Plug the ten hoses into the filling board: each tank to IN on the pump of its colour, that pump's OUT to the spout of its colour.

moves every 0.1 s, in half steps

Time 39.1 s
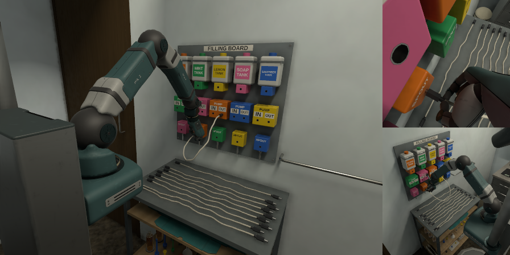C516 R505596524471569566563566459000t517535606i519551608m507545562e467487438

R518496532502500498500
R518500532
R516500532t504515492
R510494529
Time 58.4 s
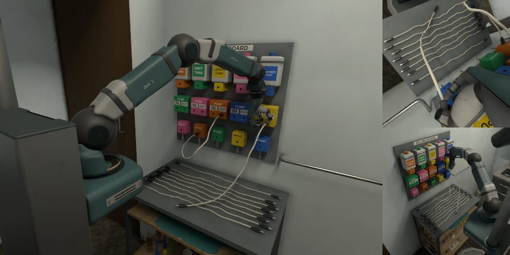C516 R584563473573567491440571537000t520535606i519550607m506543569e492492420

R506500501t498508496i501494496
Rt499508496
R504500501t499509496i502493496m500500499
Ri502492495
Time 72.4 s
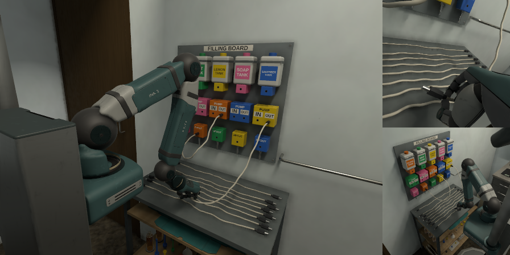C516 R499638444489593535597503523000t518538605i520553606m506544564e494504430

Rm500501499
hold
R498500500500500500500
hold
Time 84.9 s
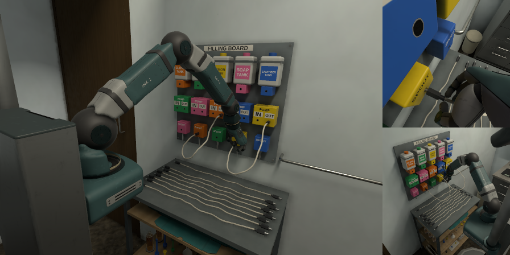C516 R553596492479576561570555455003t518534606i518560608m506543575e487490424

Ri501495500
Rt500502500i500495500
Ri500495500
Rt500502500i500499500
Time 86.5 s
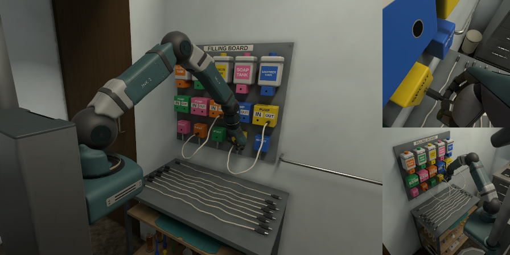C516 R553596492479576561570555455000t517537605i520553608m506543564e487490424

R504494509t501509496i501490495m500501498
R509496516500498500500t502511495i502489494
R511498523t502512493i502487492m500501499
R514498528t503514493i503486491
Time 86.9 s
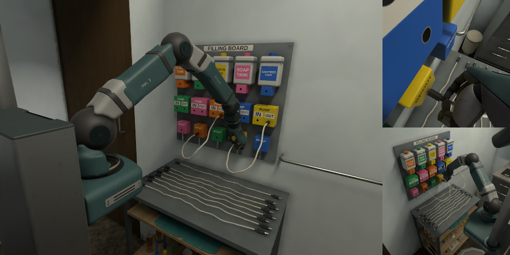C516 R554595493479576561570555455000t515537605i519554608m506544563e487491425

R516500530500498498500t504515492i503485490
R518500529
R513500525
R511496527
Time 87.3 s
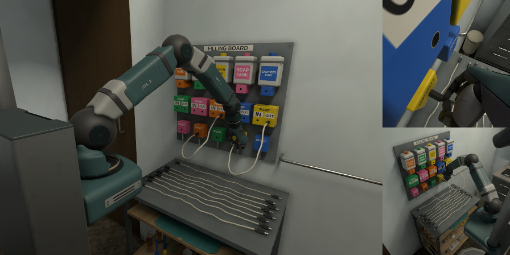C516 R555596495479576561570555456000t514538605i519554608m506545562e488492426

R511496527
hold
R507498516
R503500505
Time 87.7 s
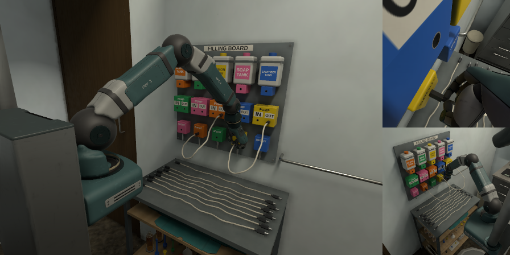C516 R555596495479576561571555456000t513538604i519555608m506545562e488492426

R498500500
R497500497500500500500
R498500498
hold
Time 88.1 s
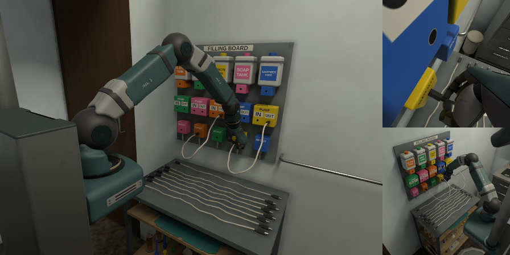C516 R554596494479576562571555456000t514538605i519554608m506545562e487491425

hold
R500500500
Rt505512494i502486491m500500501
Rt505505497i501494495m500499505
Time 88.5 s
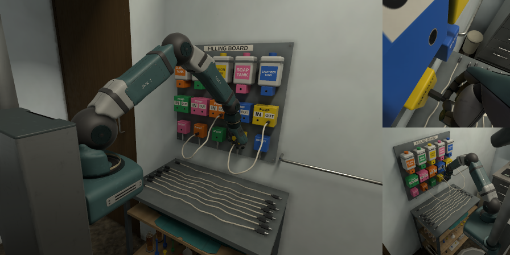C516 R554596494479576561571555456000t514538605i519554608m506545563e487491425

Rt504497501i499504499m500498508
Rt504494502i499508500m500500507
Ri498508500m500500506
R500500502t502496501i499505500m500500505
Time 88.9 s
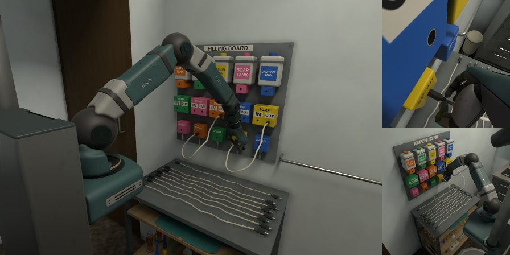C516 R555596494479576561571555456005t518532607i518562608m506543572e487491425

Rt500499500i499501500m500500502
R498500500i500499500m500500501
R498492489
R500478473500502500500
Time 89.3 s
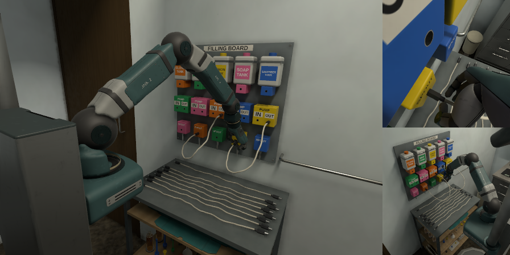C516 R554595493480576561571555455006t518532607i518562608m506543574e487490425

R490460453500504500500
R475444437
R457434432498500498500
R447432431498498498500
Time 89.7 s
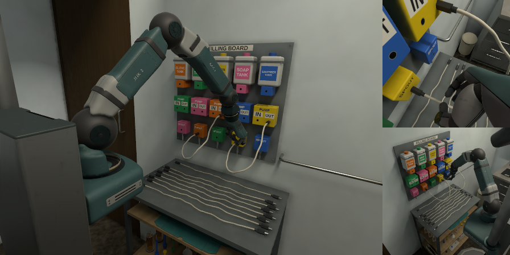C516 R548583480481576562571554454006t518532607i518562608m506543574e480479416

R439434434498494498500
R432440436497492497500
R422448442497486497500
R412458450495482495500
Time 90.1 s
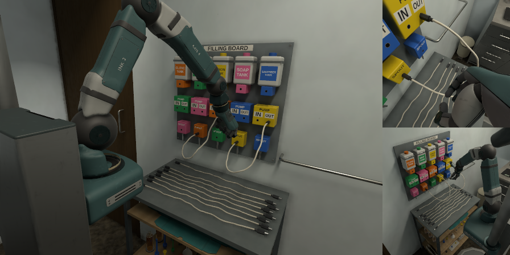C516 R533571468480578559575551459006t518532607i518562608m506543574e465467404

R403466459495476495500
R397476466495472495500
R394480469495470495500
R394484471495468495500
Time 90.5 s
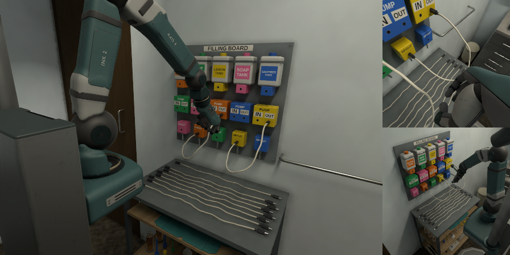C516 R515567460474580553583547471006t518532607i518562608m506543574e449460392

R395486475493466494500
R394488479493464496500
R400496489492462498500
R408506501490462498500
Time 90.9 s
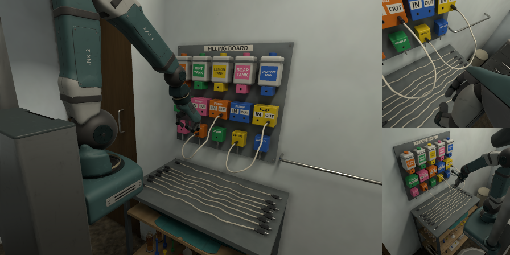C516 R492565455464584540590542493006t518532607i518562608m506543574e435459380

R417516513492460500500
R424524522492460498500
R428532530494462499500
R431536534497462497500
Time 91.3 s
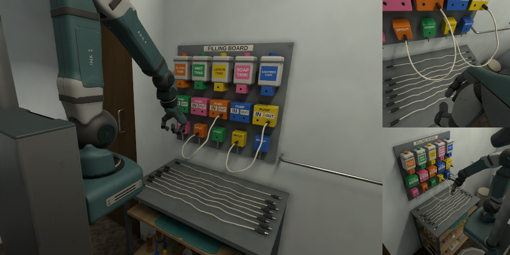C516 R477570458456587525590541515006t518532607i518562608m506543574e435459379

R434540539499462496500
R436540539501462494500
R434540539501462494500
R432540539502462492500
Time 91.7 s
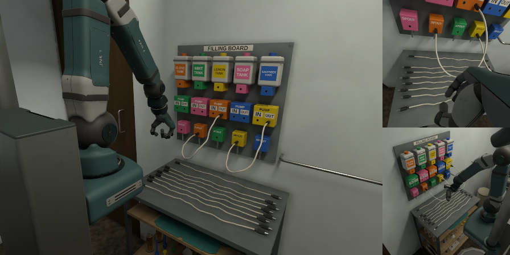C516 R464579465455589512584537539006t518532607i518562608m506543574e439459387

R432540539504462493500
R432542539504462493500
R433544537506462493500
R430548538506462491500
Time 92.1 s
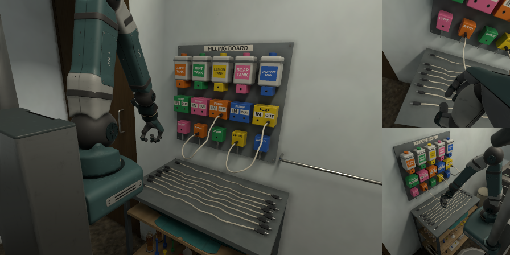C516 R452588472459591502572531562006t518532607i518562608m506543574e441460398

R435560537510464492500
R443578537512468492500
R458594532514474493500
R474606525518482494500
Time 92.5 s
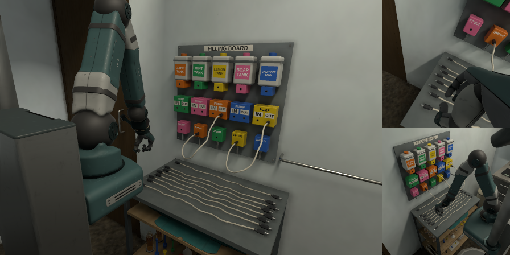C516 R442604479464593501559521578006t518532607i518562608m506543574e442467418

R490610516520490494500
R500612510522494494500
R504614509522496494500
R506614510520498494500
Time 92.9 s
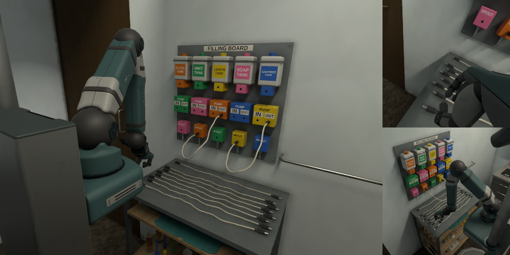C516 R442627482468594513556508583006t518532607i518562608m506543574e445486443

R508606510517498496500
R507592508513498495500
R505564505
R504530501504500499500
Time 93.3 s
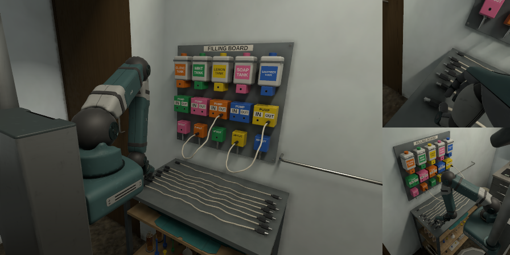C516 R443644483470594519554500584006t518532607i518562608m506543574e447507458

hold
hold
hold
hold
R515502499500504500500t500496500i500504500
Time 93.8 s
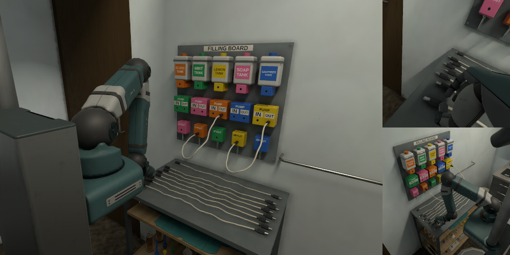C516 R443644483471593520555499584006t518532607i518562608m506543574e447509459

R525508497500506500500
R521518498500506500500
R508526500500502500500
R498528502
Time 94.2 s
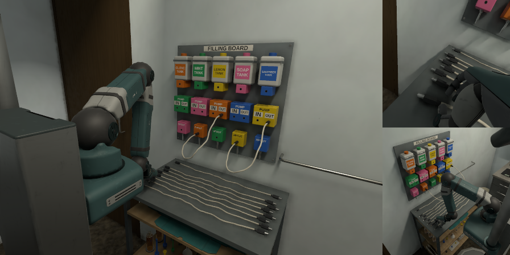C516 R447647483471593521557499582011t518528607i518566608m506543574e450512460

R496526501500498500500
hold
R500506500
hold
hold
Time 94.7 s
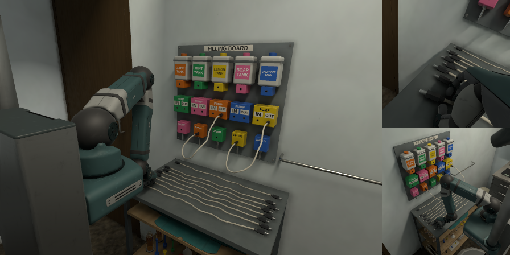C516 R446651483471593521557499582011t518528607i518566608m506543574e450516461

Rt500505500i500495500
hold
Ri500495500
Rt500502500i501495500
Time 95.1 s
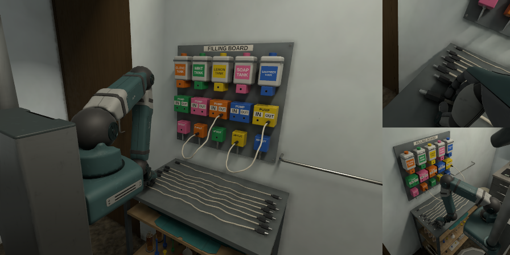C516 R446651483471593521557499582004t518533607i518561608m506543574e450516461

Ri501495500
Rt500502500i501495500
Rt500503500i500495500
Rt500503500i500495500
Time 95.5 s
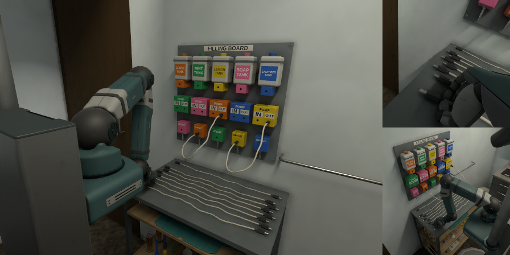C516 R446651483471593521557499582000t518535607i519555608m506543574e450516461

Rt500501499i501495499
Rt500499499i500499499
Rt500505497i501495497m500500499
Rt501510495i502491494m500500497
